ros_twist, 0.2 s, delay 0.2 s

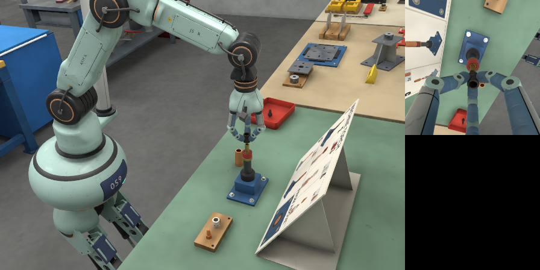R 529 54 202, 0 0 -100, -96 29 0, 15, tips 0 -14 146, 13 8 146, -14 8 146. Base. Camera 802 -795 803, -36 75 -55, 92 38 -9

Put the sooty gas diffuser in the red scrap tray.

twist: {linear: {x: -0.003, y: 0.225, z: 0.014}, angular: {x: 0.05, y: -0.03, z: -0.36}}
gripper: {position: 0.000}
thumb: {thumb_x: 0.000, thumb_y: 0.000, thumb_z: 0.000}
index: {index_x: 0.000, index_y: 0.000, index_z: 0.000}
middle: {middle_x: 0.000, middle_y: 0.000, middle_z: 0.000}
cmd_vel: {linear: {x: 0.000, y: 0.000}, angular: {z: 0.00}}
